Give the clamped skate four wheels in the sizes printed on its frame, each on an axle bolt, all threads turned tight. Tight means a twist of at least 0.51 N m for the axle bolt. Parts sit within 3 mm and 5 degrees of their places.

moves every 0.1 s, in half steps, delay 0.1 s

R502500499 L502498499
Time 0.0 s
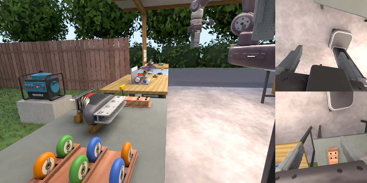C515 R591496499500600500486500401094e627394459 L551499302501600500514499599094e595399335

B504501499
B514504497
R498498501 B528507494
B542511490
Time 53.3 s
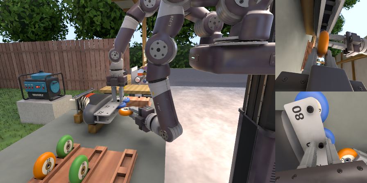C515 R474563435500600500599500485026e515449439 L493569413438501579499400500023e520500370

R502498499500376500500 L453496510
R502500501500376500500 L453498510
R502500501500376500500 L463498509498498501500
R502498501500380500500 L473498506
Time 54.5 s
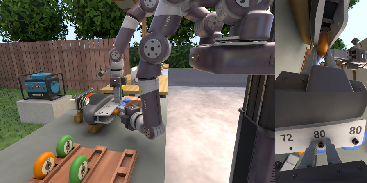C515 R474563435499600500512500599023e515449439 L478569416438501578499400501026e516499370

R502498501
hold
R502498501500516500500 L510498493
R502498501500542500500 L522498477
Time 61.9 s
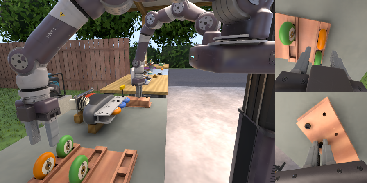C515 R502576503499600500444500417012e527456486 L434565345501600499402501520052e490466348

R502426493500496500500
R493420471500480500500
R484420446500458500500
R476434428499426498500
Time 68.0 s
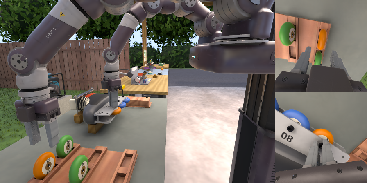C515 R471563415500600500546500411012e516453427 L434565344501600500402501520052e490466348

R501502502500624500500
R501502502500626500500
R501502502500626500500
R500502500500626500500
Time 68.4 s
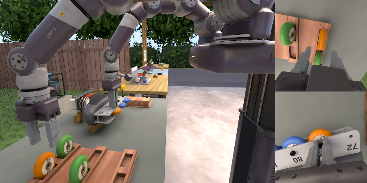C515 R471563415500600500461500408012e516453427 L434565344501600500402501520052e490466348

R501502502500626500500
R501502502500624500500
R501502502500624500500
R501502502500624500500
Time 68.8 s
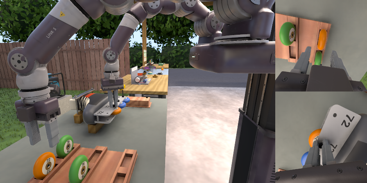C515 R471563415500600500404499473012e516453427 L434565344501600500402501520052e490466348

R501502502500626500500
R501502502500626500500
R501502502500622500500
R501502502500604500500
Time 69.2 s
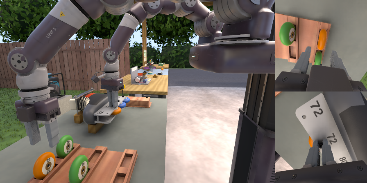C515 R471563415500600500418500558012e516453427 L434565344501600500402501520052e490466348

R501502502500580500500
R501502502500546500500
hold
R501502502500504500500
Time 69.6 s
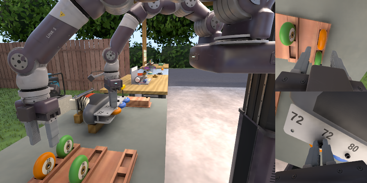C515 R471563415500600500454500589012e516453427 L434565344501600500402501520052e490466348

hold
R501502502500500500515
hold
R502502501
hold
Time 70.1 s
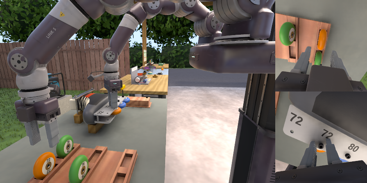C515 R471564415500600500455500589027e516453427 L434566344501600500402501520052e490466348

R504498501500496500500
R504496501500474500500
R502496501500444500500
R502498501500412500500
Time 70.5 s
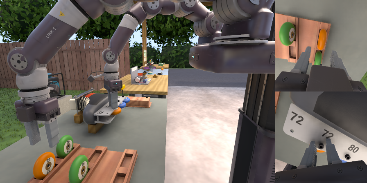C515 R471563415500600500448500586027e516453427 L434565344501600500402501520052e490466348

R502498501500390500500
R502496501500378500500
R503496503498376501500
R503496503498376501500
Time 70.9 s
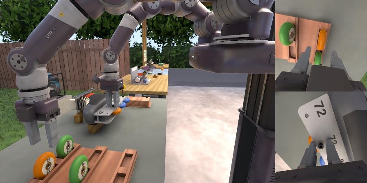C515 R471563415500600501404499529027e516453427 L434566344501600500402501520052e490466348

R502496501500376500500
R502498501500378500500
R502498501500378500500
R502498501500376500500
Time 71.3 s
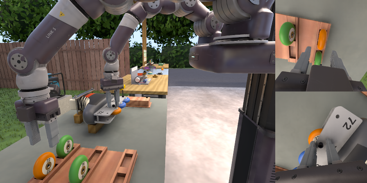C515 R471563415499600500417499444027e516453427 L434565344501600500402501520052e490466348

R502498501500374500500
R502498501500378500500
R502498501500378500500
R502498501500376500500
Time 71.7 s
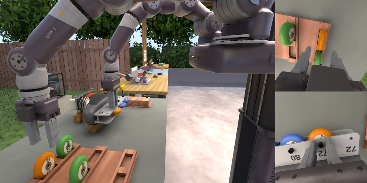C515 R471563415499600500491500400027e516453427 L434565344501600500402501520052e490466348

R502498501500376500500
R502498501500376500500
R502498501500376500500
R502498501500376500500
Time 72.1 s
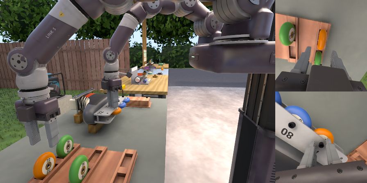C515 R471563415500600500572500430027e516453427 L434565344501600500402501520052e490466348

R502498501500376500500 L502500501
R502498501500376500500 L504514501
R502498501498378501500 L504530501
R502498501498376501500 L504540501
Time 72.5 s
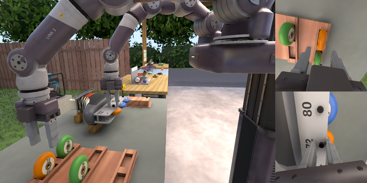C515 R471563415500600500599500512027e516453427 L434567344501600500402501520052e490467348

R502498501501376502500 L502538501
R502498501501376502500 L502532501
R502498501500380500500 L504522501
R503498503500398500500 L502510501
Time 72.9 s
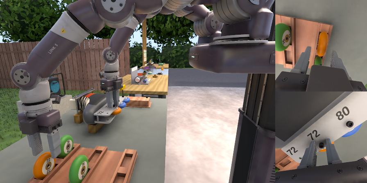C515 R471563415500600500553500585027e516453427 L434575344501600500402501520052e489475348

R502498501500420500473 L502502501501500502460
R502498501500454500500 L502496501501500502460
L504496501500500500466
hold
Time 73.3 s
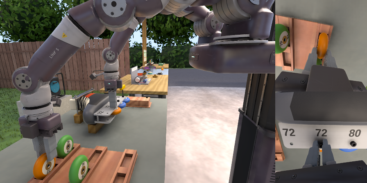C515 R471563415500600500497500600012e516453427 L434577344501600500402501520023e489476348

R502498501498506501500 L502494501
R502498501498528501500 L502480501
R502498501500558500500 L502466501
R502498501500588500500 L502458501
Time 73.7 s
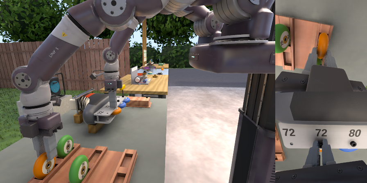C515 R471563415500600500504500600011e516453427 L434575344501600500402501520023e489475348

R502498501500610500500 L506454500
R502498501500620500500 L520448496499498502500
R502498501500624500500 L535440492498496509500
R502498501500624500500 L555438488499492519500
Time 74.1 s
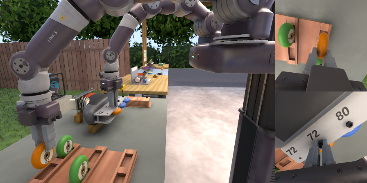C515 R471563415500600500570500572011e516453427 L435566344500600500402500520023e490465348

R502498499501622502500 L569442487499490530500
R502498499501624502500 L577452493499490538500
R502498499500624500500 L575464500499490544500
R500498500500624500500 L574476509497492547500
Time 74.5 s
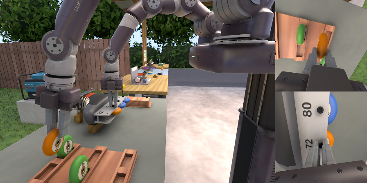C515 R471563415500600500600500490011e516453427 L448555342479598498403480514023e501441347

R500498500500624500500e500504500 L572482518498494549500e543472510
R500498500500624500500 L569488529500500550500
R500498500501624502500 L564496539502502549500
R500498500501624502500 L561504549504506549500
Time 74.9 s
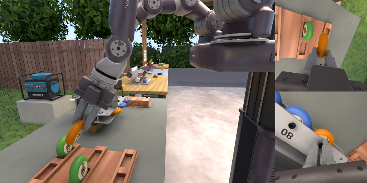C515 R471563415500600500556500417011e516453427 L463551345447585496415448511023e510434349

R500498500500624500500 L554508555504510549500
R501498502501624502500 L549512558506514548500
R501498502501624502500 L544516562510518547500
R501498502500622500500 L539520566511522545500
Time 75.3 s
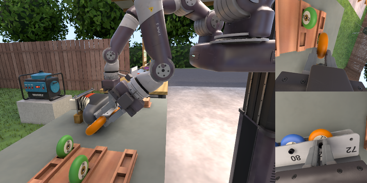C515 R471563415500600500470500405011e516453427 L474552356422562502438422513023e512448354

R501498502501622502500 L535522567513522544500
R501498502501624502500 L532522570515524543500
R501498502500624500500 L530524570517526541500
R501498502500624500500 L526526574518528538500
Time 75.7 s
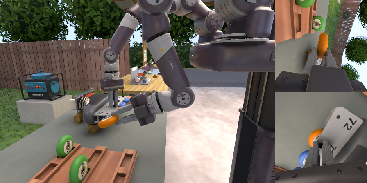C515 R471563415500600500407500463011e516453427 L482557369408535520467406512023e515471360

R501498502500624500500 L527528575519530536500
R501498502500624500500 L526534580517530528500
R501498504500620500500e496502501 L525540582513530521500e535582527
R503498503500602500500 L517536570508524512500
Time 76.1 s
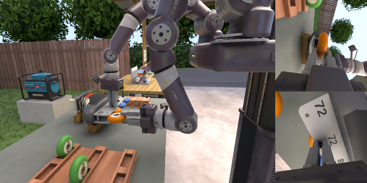C515 R471563415500600500413500550011e516453427 L487563384409507541493400503023e520493365

R502498501500578500500 L511526549504518505500e523532514
R502498501500546500500 L502512529
hold
hold
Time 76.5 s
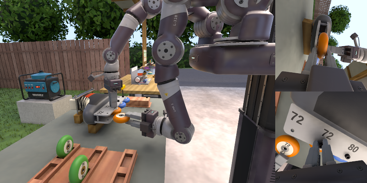C515 R471563415499600500454500589011e516453427 L489568394415501552499400499023e526501369

hold
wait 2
L501500502
hold
hold
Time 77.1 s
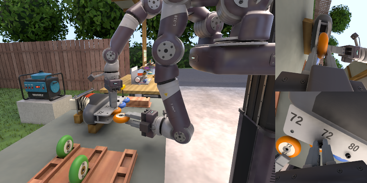C515 R471563415499600500455500589011e516453427 L489569395415501552499400500023e526501369

hold
R502498501500500500515
hold
hold
hold
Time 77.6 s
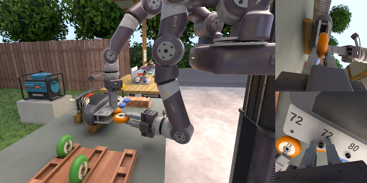C515 R471563415500600500455500589026e516453427 L489569395415501552499400500023e526501369

R502498501500486500500
R502498501500458500500
R502498501500426500500
R502498499500400500500
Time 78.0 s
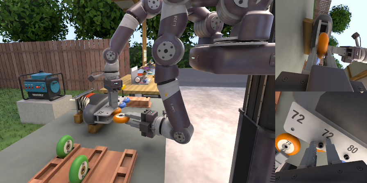C515 R471563415500600500444500583026e516453427 L489569395415501552499400500023e526501369

R502498499500384500500
R502498501500378500500
R502500501500376500500
R502500501500374500500
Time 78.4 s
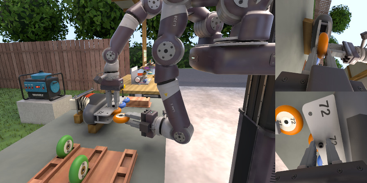C515 R471563415500600500402500519026e516453427 L489569395415501552499400500023e526501369

R502498499500376500500
R502498499500376500500
R502498501500376500500
R502498501500376500500
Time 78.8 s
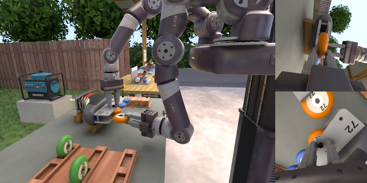C515 R471563415499600500424500435026e516453427 L489569395415501552499400500023e526501369

R502498501500376500500
R502498501500378500500
R502498501500378500500
R502498499500376500500
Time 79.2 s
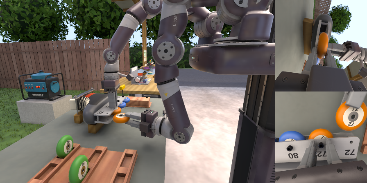C515 R471563415499600500502500400026e516453427 L489569395415501552499400500023e526501369

R502498499500376500500
R502498499500376500500
R502498501500378500500
R502498501500378500500
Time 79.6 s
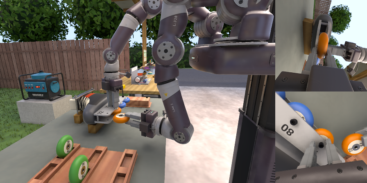C515 R471563415499600500580500440026e516453427 L489569395415501552499400500023e526501369

R502498501500376500500 L492498502
R502498501500376500500 L473498506
R502498499501376502500 L459498508
R502498499501376502500 L453498510
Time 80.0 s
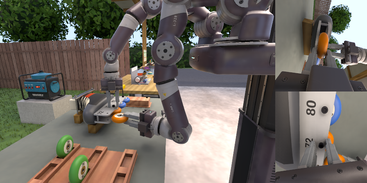C515 R471563415500600500597500523026e516454427 L486569395415501553499400500023e525501369

R502498501500376500500 L457498509
R502498501500378500500 L467498508
R501498502500388500500 L476498505
R502498501500408500500 L480498504
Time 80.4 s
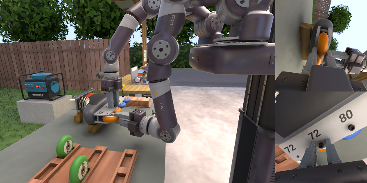C515 R471563415500600500543500590026e516453427 L477569397415501553499400500023e521500368

R502498501500436500500 L487498504
R502498499500470500500 L494498502
hold
hold
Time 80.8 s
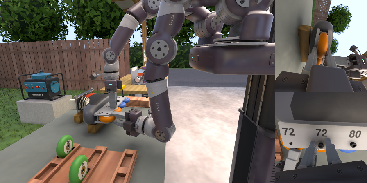C515 R471563415500600500496500600026e516454427 L474569398415501552499400500023e520500368

L502498501
R502498501498500501473 L502498501500500500519
hold
hold
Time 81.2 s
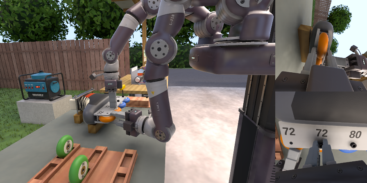C515 R471563415500600500496500600012e516453427 L474569398415501552499400500040e520500368

hold
R502498501500516500500 L511498495
R502498501500542500500 L529498485
R502498501500574500500 L544498474
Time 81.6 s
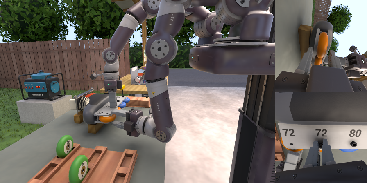C515 R471563415500600500504500600011e516453427 L475569397415501552499400500042e520500368

R502498501500600500500 L551498470
R502498501500618500500 L551498470
R502498501502622499500 L544498474
R502498499502624499500 L530498483
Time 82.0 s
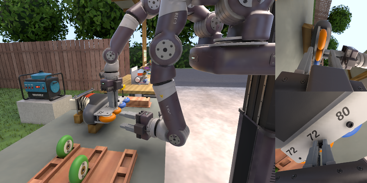C515 R471563415500600500570500571011e516453427 L485569391415501552498400500042e522500363

R502498499500624500500
R502498499500624500500
R502498499500624500500
R502498499500624500500
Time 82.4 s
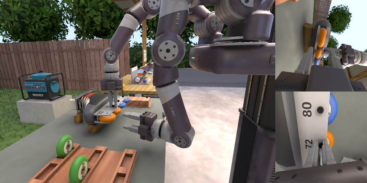C515 R471563415500600500600500491011e516453427 L488569389415501553499400500042e523501361

R500498500500624500500
R500498500500624500500
R500498500500624500500
R500498500500622500500
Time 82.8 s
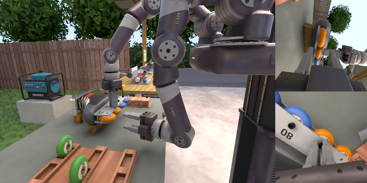C515 R471563415500600500555500417011e516453427 L488569389415501552499400499042e523501361

R500498500500622500500
R500498500500624500500
R500498500500624500500
R501498502500624500500
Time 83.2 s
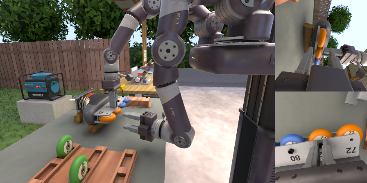C515 R471563415500600500471500404011e516454427 L488569389415501552499400499042e523501361

R501498502500624500500
R501498502500624500500
R501498502500624500500
R501498502500624500500
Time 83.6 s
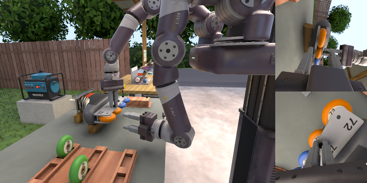C515 R471563415500600500407500463011e516454427 L487569389415501552499400499042e523501361

R501498502500622500500
R501498502500624500500
R501498502500624500500
R501498502500612500500
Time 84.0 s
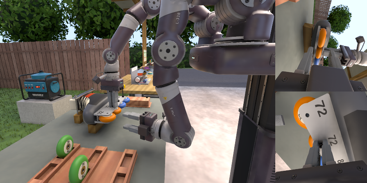C515 R471564415500600500413500549011e516454427 L487569389415501552499400499042e523501361

R502498501500592500500
R502498501500562500500
R502498501500530500500
R502498501500508500515
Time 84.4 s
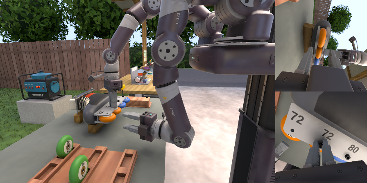C515 R471564415500600500454500589011e516454427 L487569389415501552499400499042e523501361

hold
hold
hold
R508486512500498500507
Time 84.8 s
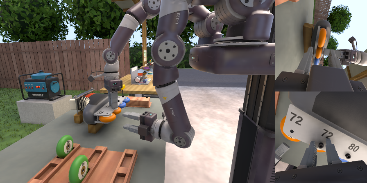C515 R471564415500600500455500589026e516454427 L487569389415501552499400499042e523501361

R517466530
R532456557500486500500
R549462586500466500500 L504498501
R558476602500446500500
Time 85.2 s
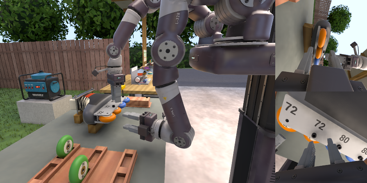C515 R475557423499600500448500586033e518447431 L487569389415501553499400499042e523501361

R560486609502426499500
R561496611501416498500
R561500611501410498500
R563504611502410499500e513484571
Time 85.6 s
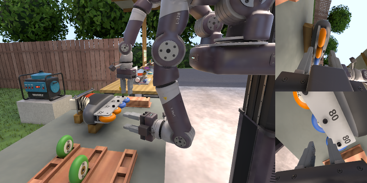C515 R487555446499600500412500548033e522438444 L488569389415501553499400499042e523501361

R562508609502410499500e514490573
R562514609502410499500e515500577
R560518609502410499500e519508578
R560520609502410499500e522512581
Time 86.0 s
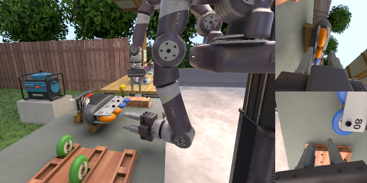C515 R499557468499600500401499486033e526435459 L488569389415501553499400499042e524501361

R559526605501410498500e520520582
R558534604502418499500
R555542598502434499500
R545548580502454499500
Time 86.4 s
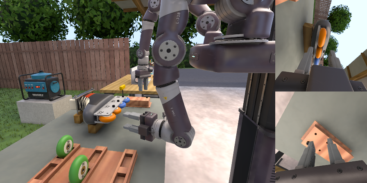C515 R510563490499600499426499433033e530439476 L488569389415501553499400500042e524501361

R531548553502474499500
R519538528502488499500
R509518510
hold
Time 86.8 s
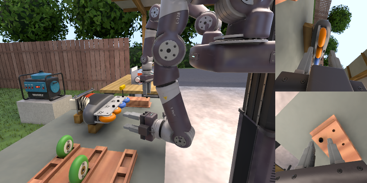C515 R515572500500600499439499421033e533448487 L488569389415501553499400500042e524501361

hold
hold
hold
hold
